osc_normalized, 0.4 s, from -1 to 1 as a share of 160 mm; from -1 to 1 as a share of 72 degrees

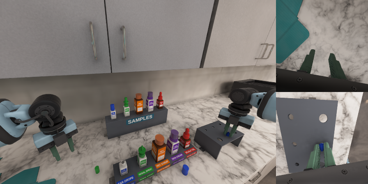R 574 -470 110, -1 0 -100, -80 -60 1, 11. L 462 293 119, 1 0 -100, 78 -62 1, 35. Base. Camera 198 0 474, 94 0 -34, 0 -100 0

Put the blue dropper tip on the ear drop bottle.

[-0.059, 0.233, 0.213, 0.001, 0.000, 0.024, 1.00, 0.000, 0.000, 0.000, 0.000, 0.000, 0.000, 0.36, 0.000, 0.000, 0.000]
